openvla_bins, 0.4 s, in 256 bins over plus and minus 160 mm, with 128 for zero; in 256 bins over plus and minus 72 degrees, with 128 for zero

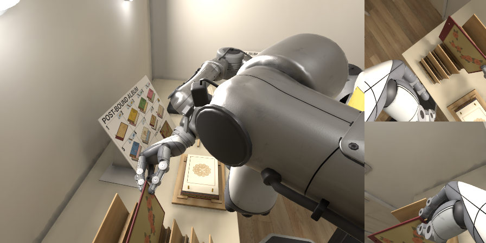R -77 156 511, -11 79 -60, -94 12 33, 0, tips 17 43 134, 26 57 135, 6 58 135, -11 45 62. L 89 102 393, 7 16 98, 11 -98 16, 10, tips 15 -31 134, 17 -69 135, 7 -47 80, -11 -43 71. Base. Camera 1411, 4 -86 -52

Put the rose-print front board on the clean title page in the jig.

131 119 143 128 128 128 0 128 128 129 128 128 128 128 128 128 128 128 127 128 128 128 128 128 128 26 128 128 128 128 128 128 128 128 128 128 128 128 128 128 128
